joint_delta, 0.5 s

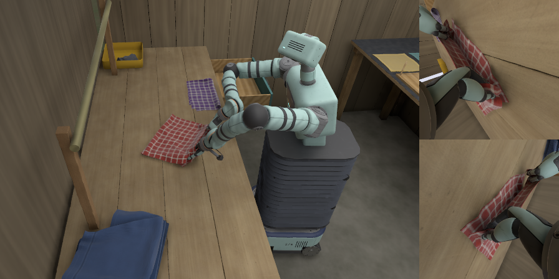R joints 84 36 -77 114 73 -117 62, 503 -61 833, 37 -64 -67, 61 72 -34, 0, tips 10 36 105, 18 38 104, 3 43 107. L joints 124 54 -139 108 19 -20 42, 592 178 832, 69 28 -67, -4 94 35, 0, tips 10 -38 104, 18 -40 105, 3 -41 107. Torso joints 169. Base. Camera 541 1262 1893, -3 -75 -66, -100 0 4

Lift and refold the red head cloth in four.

R502482476502491475500500t509538476i497478486m502482490 L471524524537498421491500t509465476i496524485m502516490 B500500500
